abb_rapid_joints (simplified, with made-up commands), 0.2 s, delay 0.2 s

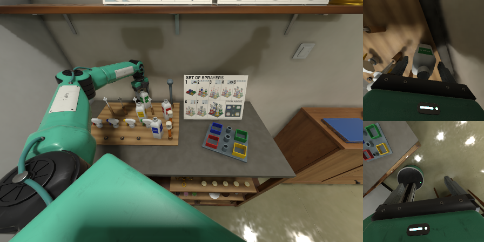R joints -9 129 26 112 131 -87 33, 452 -365 1293, 0 0 -100, 0 -100 0, 110. L joints 91 59 -104 52 -81 80 -105, 652 655 976, 0 0 -100, 99 -11 0, 81. Torso joints 695. Base. Head 29 46. Camera 126 40 1487, 61 34 -72, 49 -87 0
T_ROB_R: MoveAbsJ [-8.8,129.3,25.6,111.7,130.8,-86.9,32.7], v10, fine, tool0;
T_ROB_R: g_MoveTo 110.0;
T_ROB_L: MoveAbsJ [90.5,59.2,-104.1,51.9,-81.2,79.6,-104.7], v10, fine, tool0;
T_ROB_L: g_MoveTo 80.6;
Set_torso [694.9];
Set_base [0.0,0.0,0.0];
Set_head [29.1,45.8];

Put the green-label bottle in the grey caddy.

T_ROB_L: MoveAbsJ [90.5,59.3,-104.0,52.1,-81.3,79.6,-104.6], v10, fine, tool0;
T_ROB_L: g_MoveTo 40.6;
